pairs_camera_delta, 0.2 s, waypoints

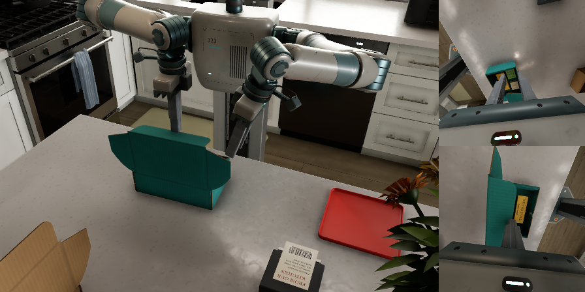R -116 -52 1082, -1 81 58, 33 -55 77, 0. L 38 3 997, -27 71 65, -42 52 -74, 34. Base. Camera 808, 1 -82 -58

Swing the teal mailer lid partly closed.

R: position x=+0 y=-8 z=-4 rotation rx=-0.1 ry=+0.0 rz=+0.0 | L: position x=-7 y=+3 z=-6 rotation rx=+1.2 ry=-4.8 rz=-2.4 | base forward=+0 left=+0 turn_left=+0.0
